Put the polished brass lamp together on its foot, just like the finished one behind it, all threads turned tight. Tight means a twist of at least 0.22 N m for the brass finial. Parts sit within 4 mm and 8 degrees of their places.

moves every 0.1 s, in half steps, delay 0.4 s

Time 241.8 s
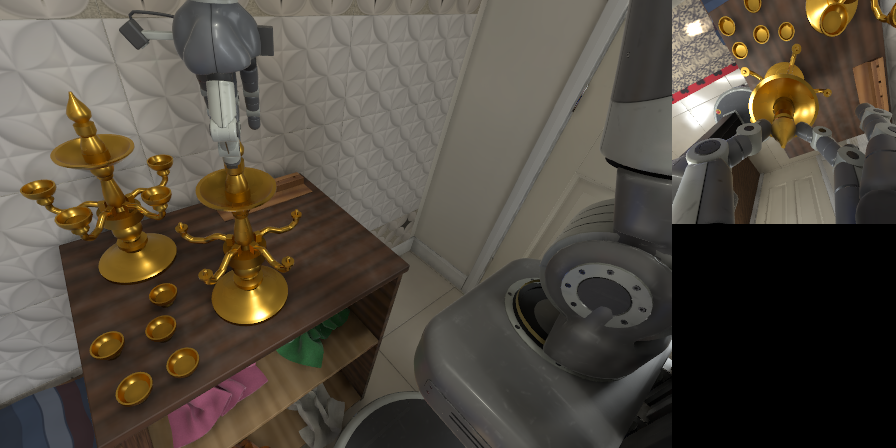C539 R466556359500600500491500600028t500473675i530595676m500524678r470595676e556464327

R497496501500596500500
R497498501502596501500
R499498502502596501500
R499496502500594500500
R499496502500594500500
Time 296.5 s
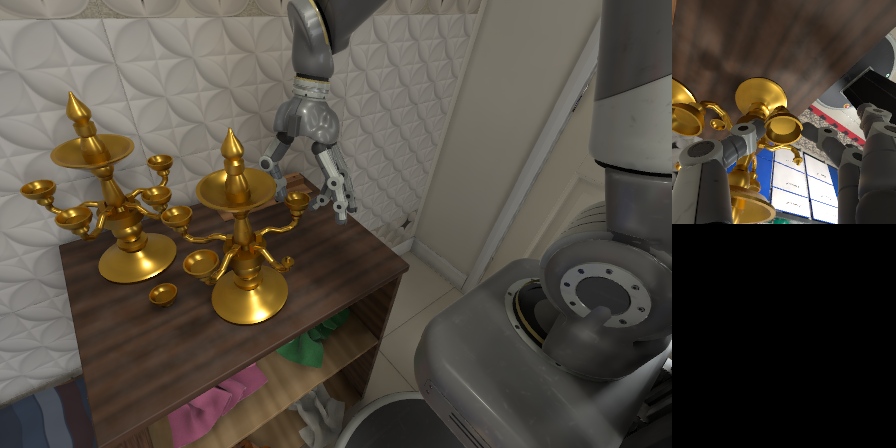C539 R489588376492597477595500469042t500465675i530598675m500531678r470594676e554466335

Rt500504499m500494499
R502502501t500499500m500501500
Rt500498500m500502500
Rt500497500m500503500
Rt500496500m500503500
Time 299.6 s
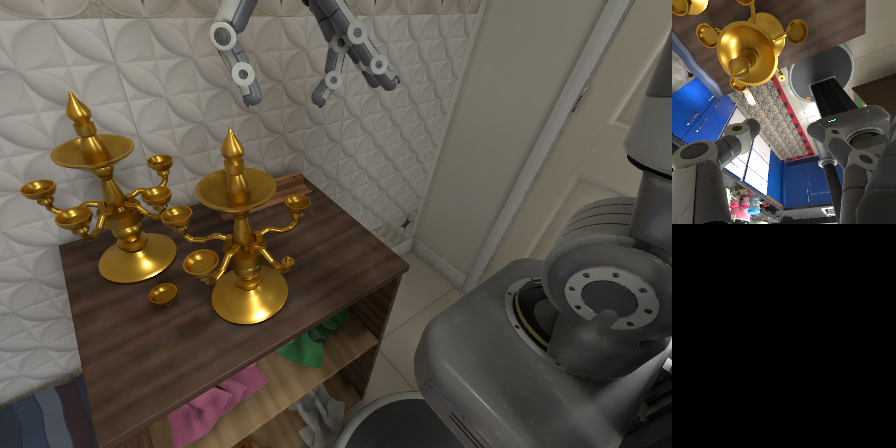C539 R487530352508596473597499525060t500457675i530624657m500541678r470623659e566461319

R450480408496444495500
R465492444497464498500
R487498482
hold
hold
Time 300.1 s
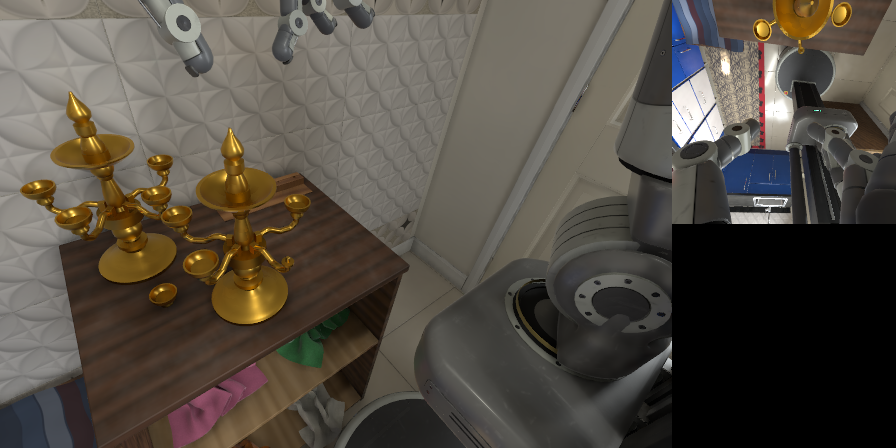C539 R479515328523595480571498570060t500457675i530624657m500541678r470623659e558462319

R498502499
hold
hold
R500502500
hold
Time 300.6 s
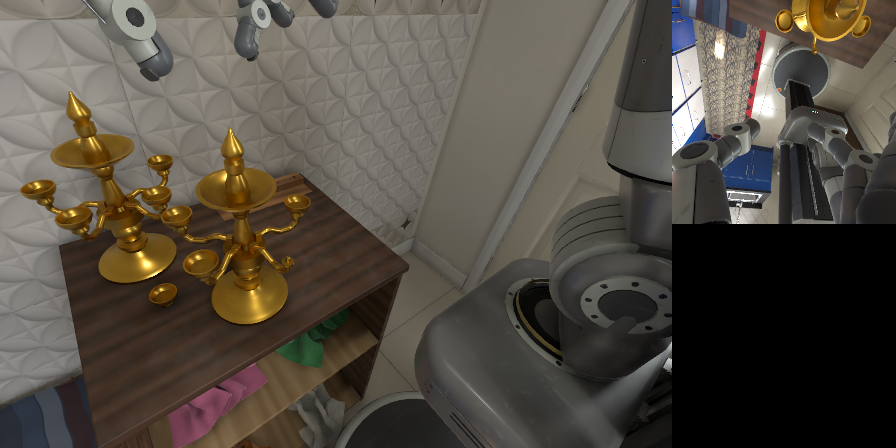C539 R475514321527595483559498580060t500457675i530624657m500541678r470623659e553464319

hold
hold
R469506465499474497500
R438516431499448497500
R418536425500440496500
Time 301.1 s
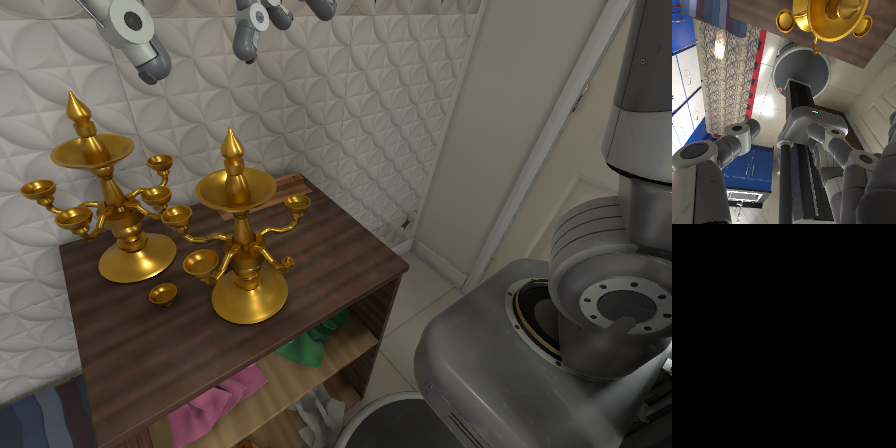C539 R475514320527595482560498580060t500457675i530624657m500541678r470623659e553464319

R423548437499440497500
R427560455501440498500
R427570466501438498500
R429580476500438500500e426552489
R434584491500440500500e439548494
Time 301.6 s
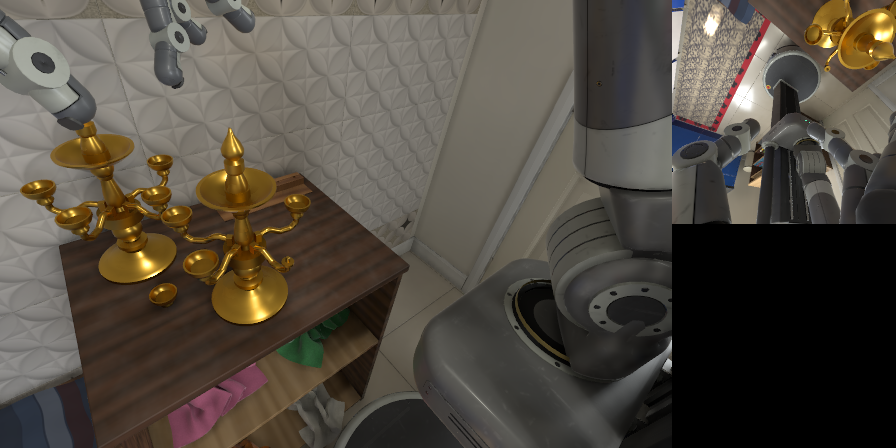C539 R462519308534594493527497596060t500457675i530624657m500541678r470623659e538469320

R444588506500440500500
R447592514500440500500
R452594524502440501500
R461594533502440501500
R469594540501442503500
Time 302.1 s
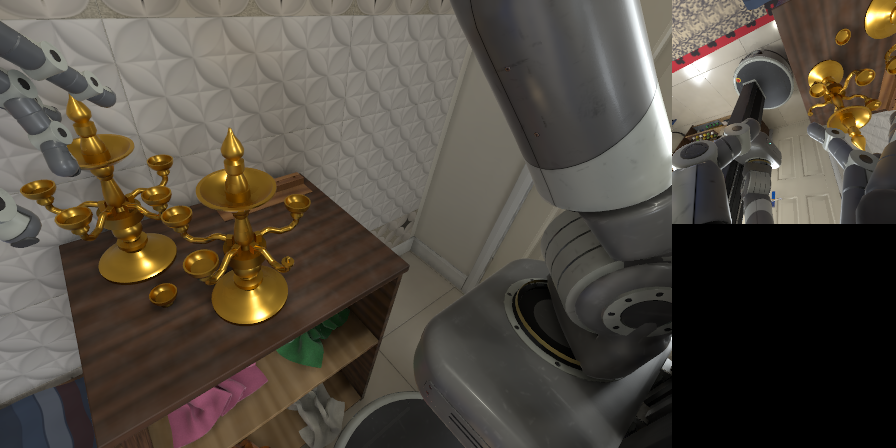C539 R443540303534593514471497596060t500457675i530624657m500541678r470623659e516483317

R472594546499442502500e499508543
R478594552499444502500e504506550
R482592556499446502500e507506552
R487590559498448503500
R489590560498450503500
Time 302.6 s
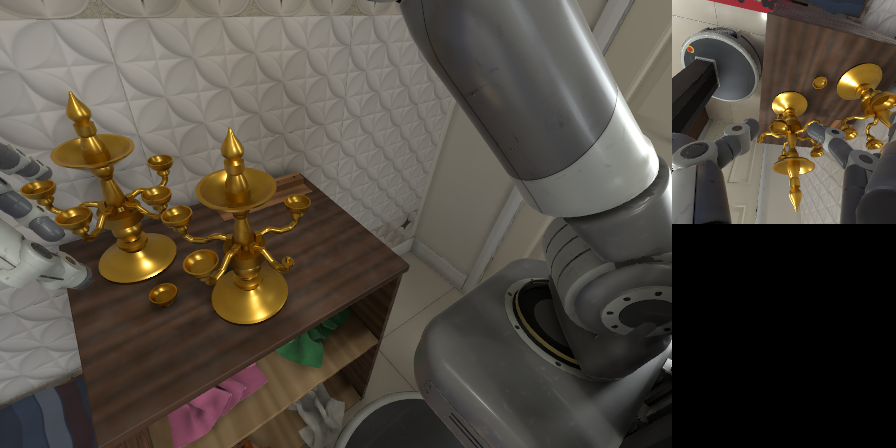C539 R432566311523592531424497565060t500457675i530624657m500541678r470623659e509490319

R491590561499452502500
R493588565499454502500
R495588566499456502500e511518559
R498588565499458502500e508524559
R500588566499462502500e506526556
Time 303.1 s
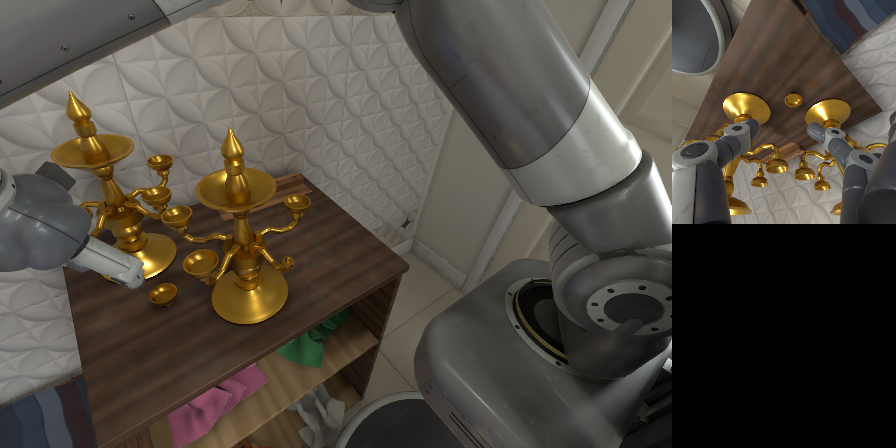C539 R427591327506593538402497521060t500457675i530624657m500541678r470623659e510493332

R502586563499468502500e503528552
R502574549499482502500
R500556532499494502500
R500530516
hold
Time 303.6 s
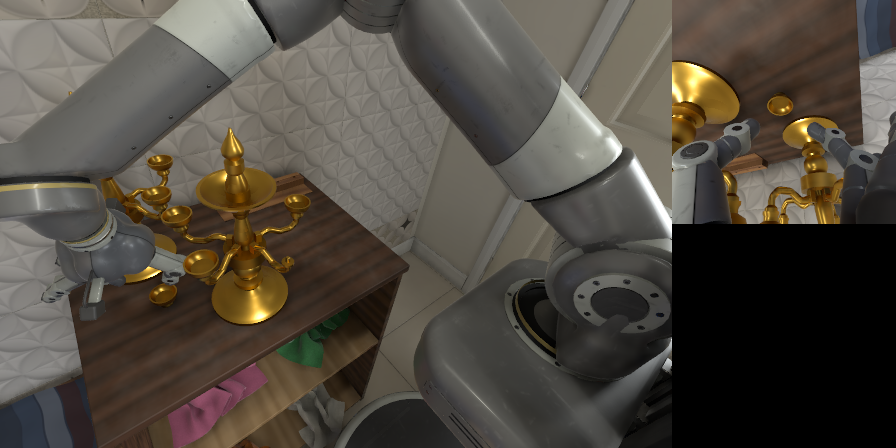C539 R426615344491593537401498483060t500457675i530624657m500541678r470623659e511499346

hold
hold
hold
hold
hold
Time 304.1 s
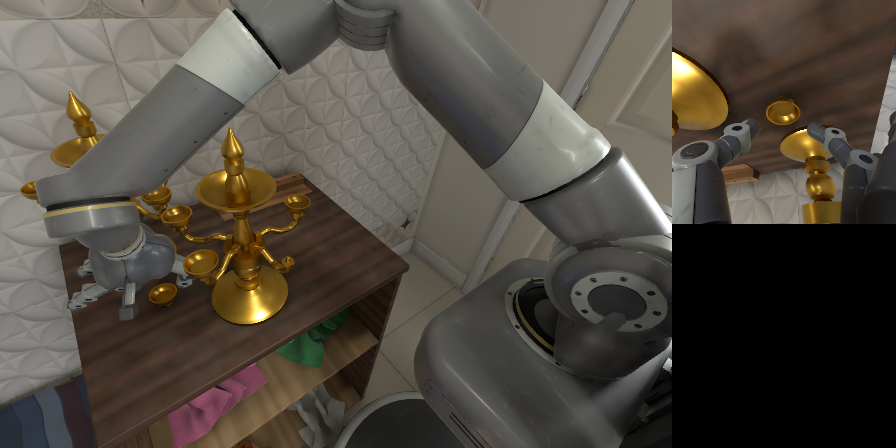C539 R426625350489593536403497478060t500457675i530624657m500541678r470623659e510504352

R500498500
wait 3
R502520501
R502538501
R500538500
R500526500
R502514501
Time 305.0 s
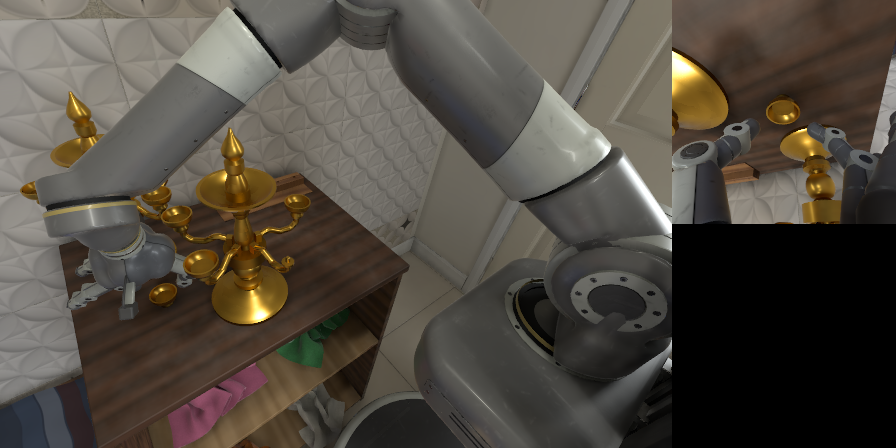C539 R426625350489593536403497478060t500457675i530624657m500541678r470623659e510504352

hold
R500500500
Rt500504500m500496500r500502498
Rt500505500m500495500
Rm500495500
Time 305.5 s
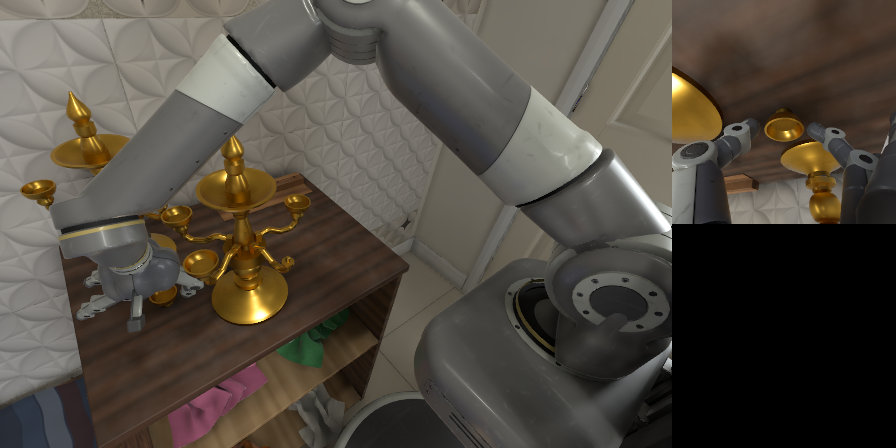C539 R426633351489593536403497478060t500457675i530624657m500541678r470623659e507508352

Rt500505500m500495500
Rt500504500m500495500
Rt500504500m500495500
Rt500504500m500495500
Rt500502500i500500501m500495499
Rt500508498i500496504m500487496r500499500
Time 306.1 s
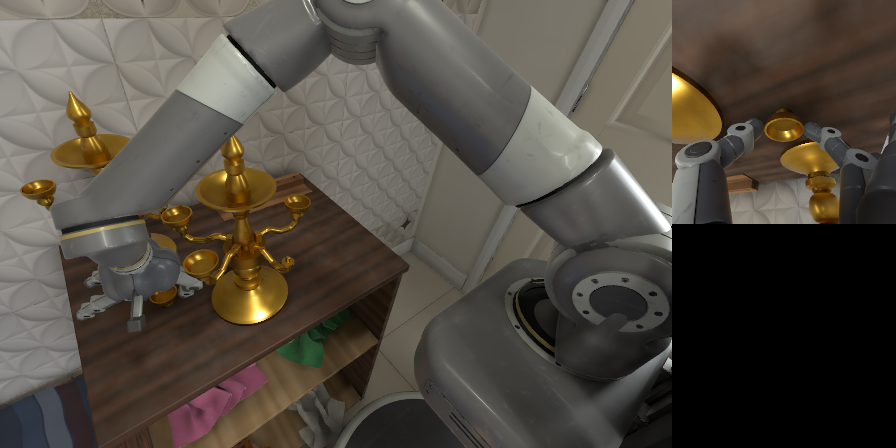C539 R426633351489593536403497478049t500462676i530624657m500535678r470622660e507508352

Rt500513496i500493506m500479493r500496503
Rt500514496i500493506m500478493r500493506
Rt500515496i500492506r500494504
Ri500492506r500496503
Ri500492506r500496503
Ri500492505r500494504
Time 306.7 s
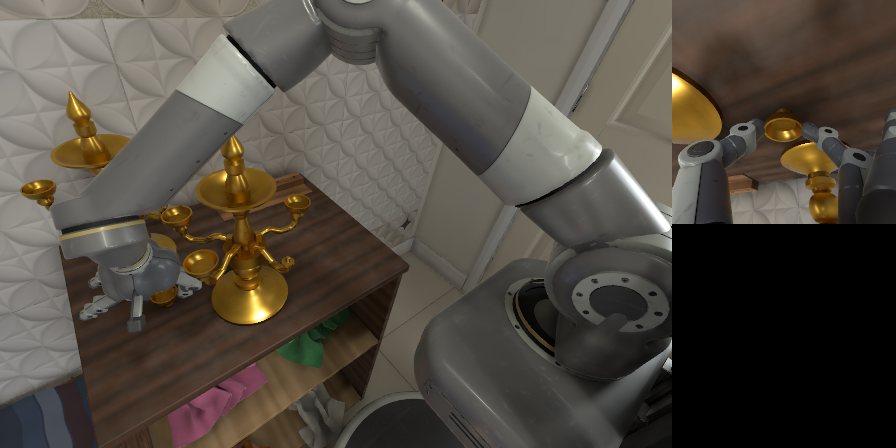C539 R426633351489593536403497478043t500465675i530620661m500531677r470616665e507508352

Ri500492505r500497502
Ri500492505
Ri500492504r500499500
hold
Ri500496502r500498501
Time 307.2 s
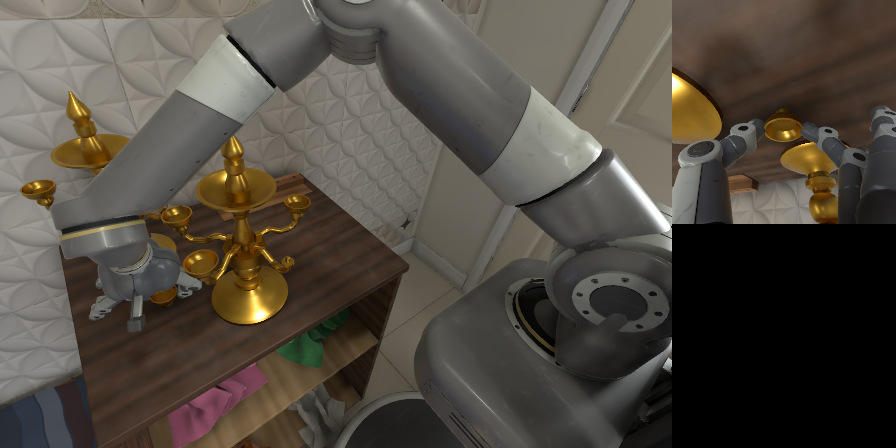C539 R426633351489593536403497478043t500465675i530608670m500531677r470608671e507508352

Ri500495502r500495503
R501498498
R499490493
R501478482
R503460463
R506444444e509470475
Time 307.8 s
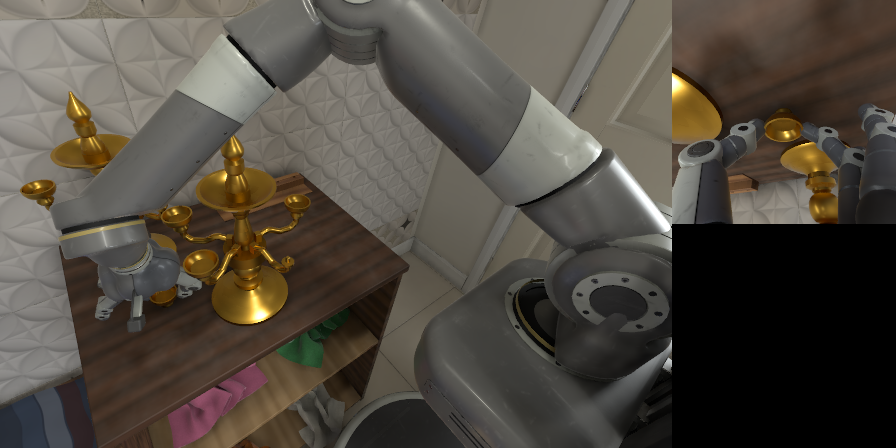C539 R426633351489593536403497478043t500465675i530598675m500531677r470605672e507508352

R509434430502500501500e512462470
R516430422e513458464
R522426420
R531428424
R541428431
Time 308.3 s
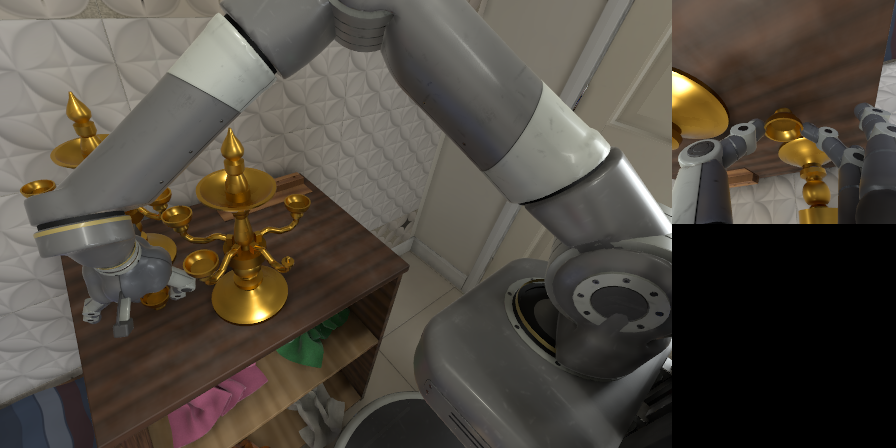C539 R426625343488593536403496478043t500465675i530595676m500531677r470601674e509503349

R555428439
R571432455501502498500
R583438471e570442486
R593448490501500498500e582442493
R596454508e593442490
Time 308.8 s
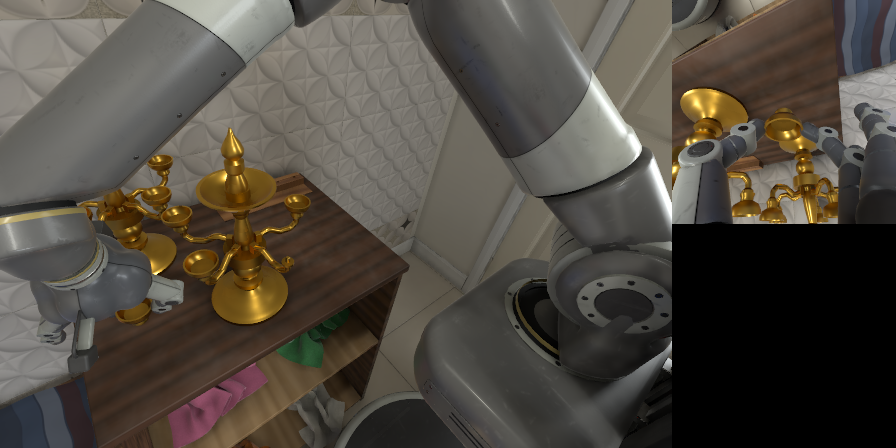C539 R433605322487592536403496477043t500465675i530595676m500531677r470601674e515490339

R591464521500496500500e600444485
R584472531500492500500
R571480537499492497500
R558486539500492496500
R549490539501492498500e579470428
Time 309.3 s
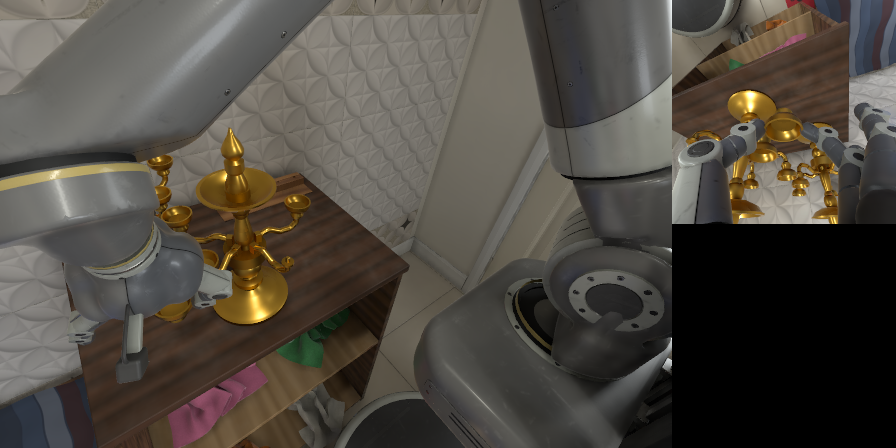C539 R456589315487592537403495477043t500465675i530595676m500531677r470601674e536473334

R547490540500492500500e578474397
R546490541501492498500e569484385
R543494549501494498500e554496395
R539496554500494500500e544502417
R537498553
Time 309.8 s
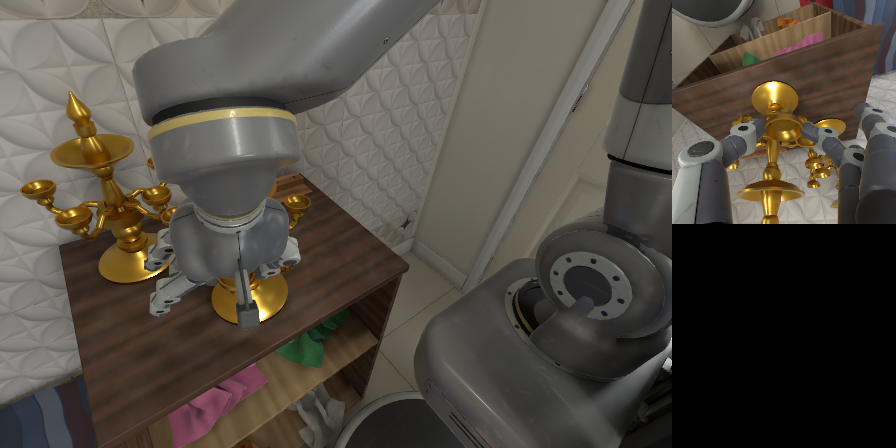C539 R474584325484592536405496469043t500465675i530595676m500531677r470601674e562462321

R533504551
R522506535
R508502514
R503500502
hold
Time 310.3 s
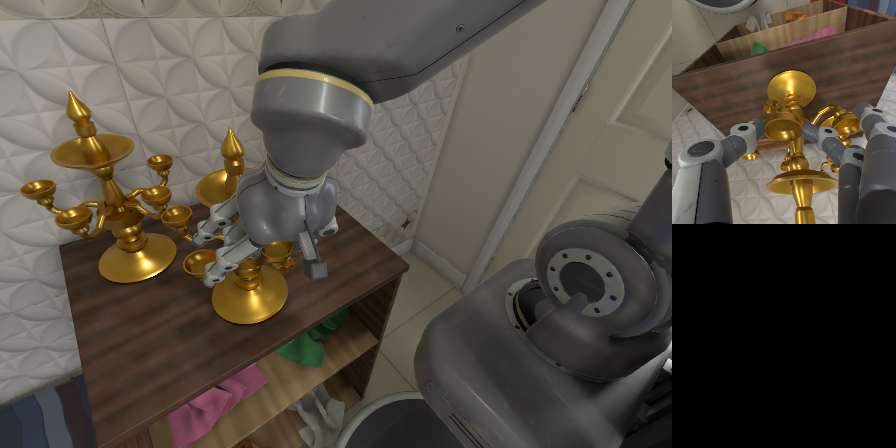C539 R486583338481592536407496463043t500465675i530595676m500531677r470601674e576460297

hold
R500504500
R500512500
R500516500
R500514500502498501500
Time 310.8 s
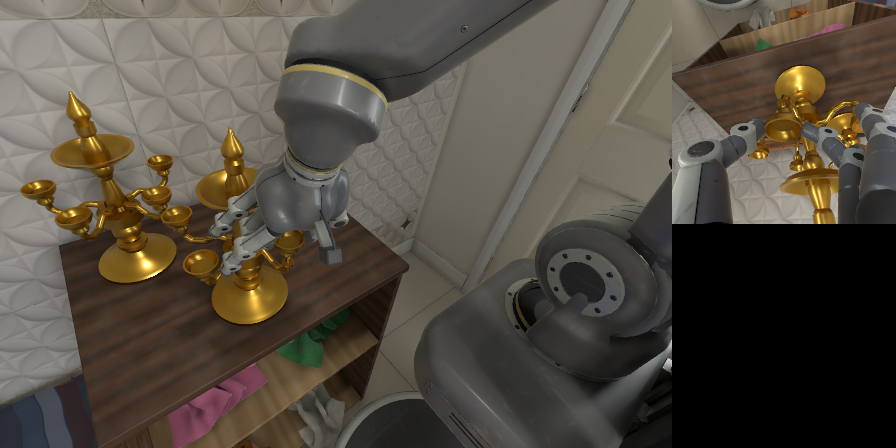C539 R489584342482592536407496463043t500465675i530595676m500531677r470601674e577460296

R501512498
R501510498
R500508500
hold
hold
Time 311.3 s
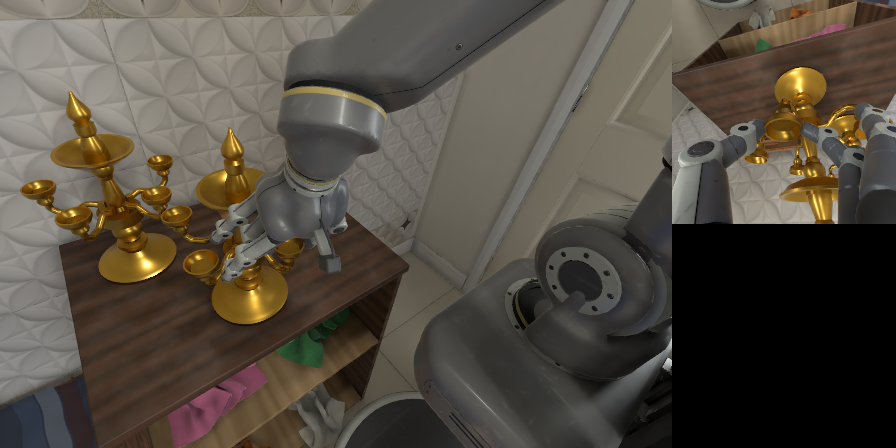C539 R489587342481591536407496462043t500465675i530595676m500531677r470601674e575460298

hold
R500504500
R500510500t500511497m500484496
Rt500504499m500494499
Rt500499500m500501500
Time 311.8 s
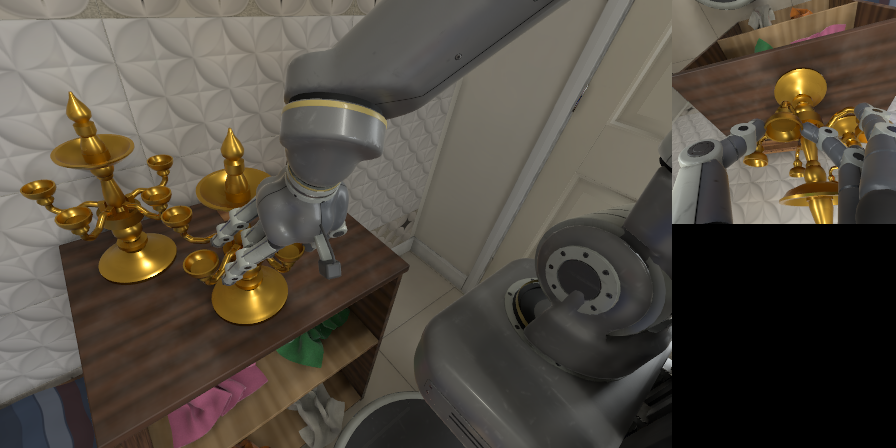C539 R489588342481591536407496462043t500465675i530595676m500531677r470601674e574460300

Rt500498500m500502500
Rt500497500m500503500
Rt500496500m500503500
Rt500493500i500514493m500506500r500511493
Rt500495500i500520489r500514491
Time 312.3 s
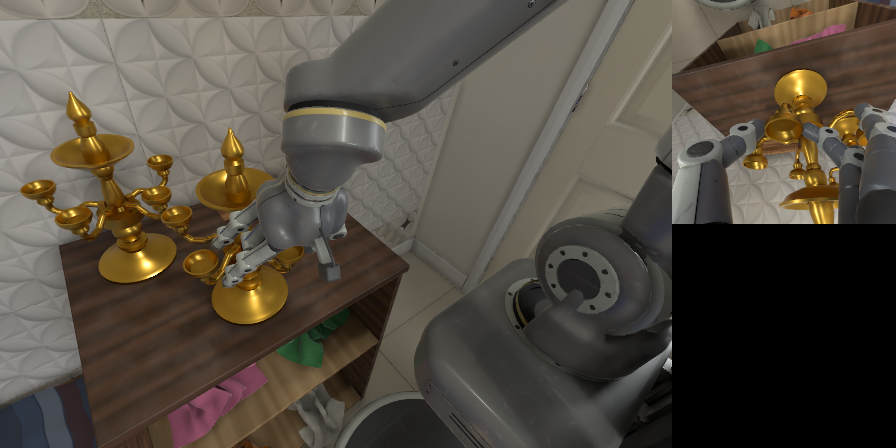C539 R489590342481591536407496462046t500464675i530595676m500533678r470601674e573460302

Ri500522486r500514491
Ri500515489m500502500r500512491
Ri500511491r500509492
Rr500507494
R502500501i500504497r500505495
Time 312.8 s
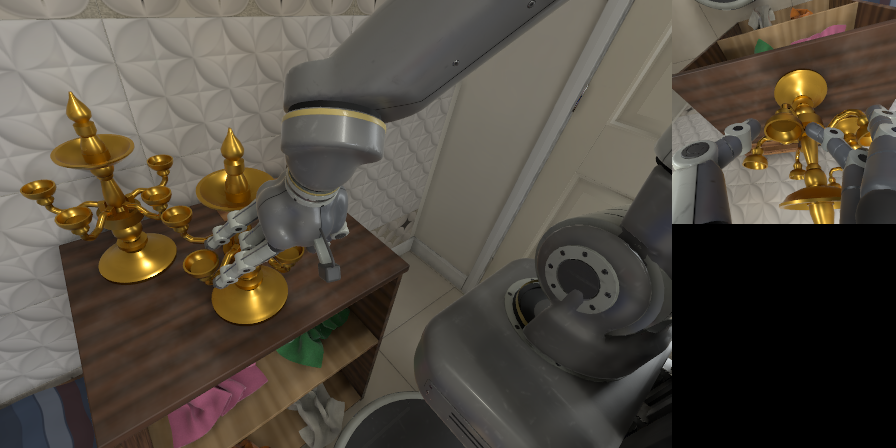C539 R489590342481591536407496462058t500458675i530610669m500539678r470612668e573460302

Ri500502498
R500496500t500495500i500501499m500505500
R500476496t500487500m500513500
R498452487t500486500m500515500
R484432471m500511500r500501500
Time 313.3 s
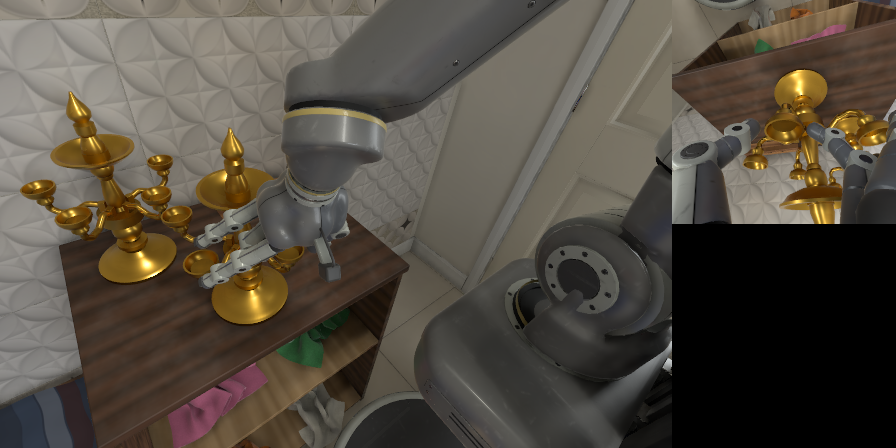C539 R489590342481591536407496462059t500458675i530624657m500540678r470623658e573460302

R468422459t500494500
R463420452e521502491
R466424451e515500506
R476436461e511498509
R485454473e509500505
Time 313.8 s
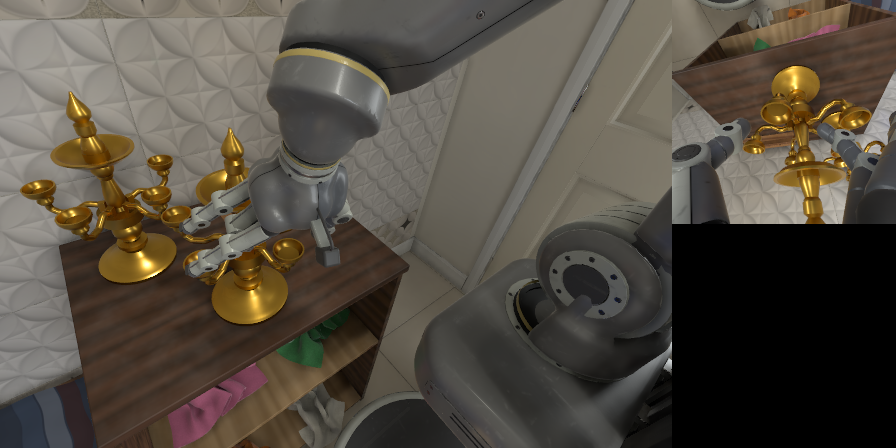C539 R487578338481591536408496462087t500445675i530624657m500554678r470625656e579461293

R492476486
R497492496
hold
hold
hold
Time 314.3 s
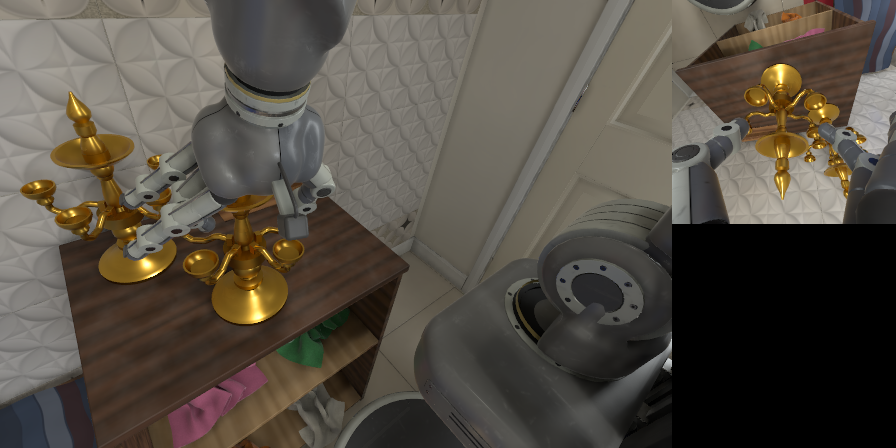C539 R480561327481591536408496462089t500443676i530624657m500555678r470625657e584461291

hold
hold
hold
hold
hold
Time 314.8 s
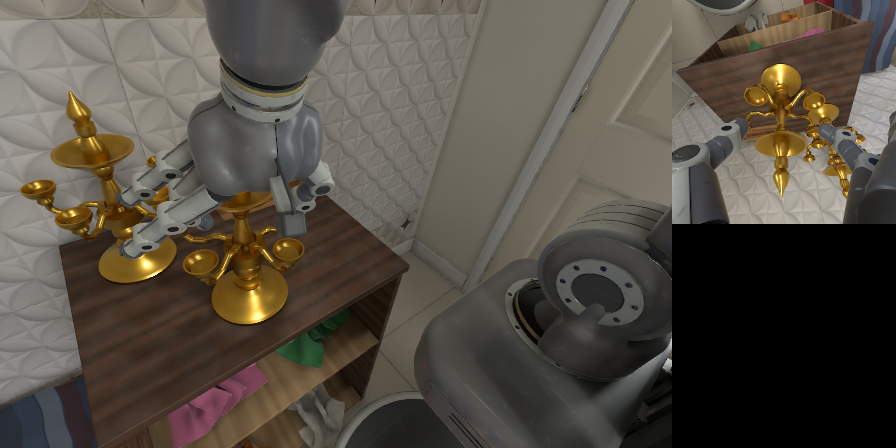C539 R480561327481591536407496462089t500443676i530624657m500555678r470625657e584461291

hold
hold
hold
hold
hold
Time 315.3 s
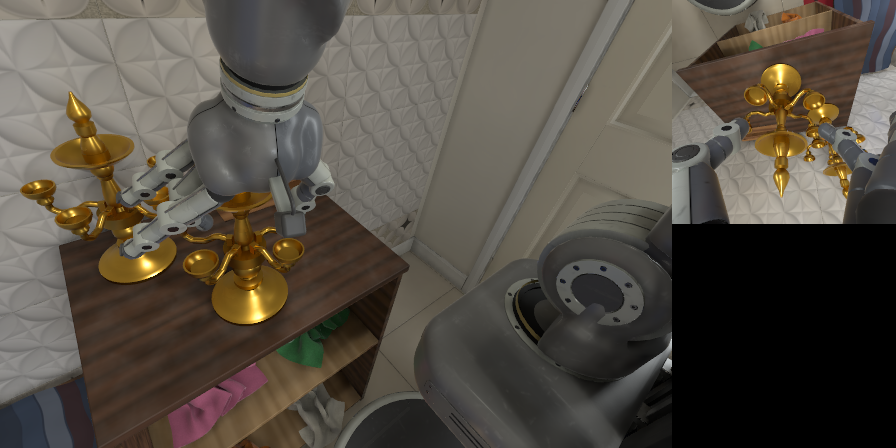C539 R480561327481591536407496462089t500443676i530624657m500555678r470625657e584461292

done
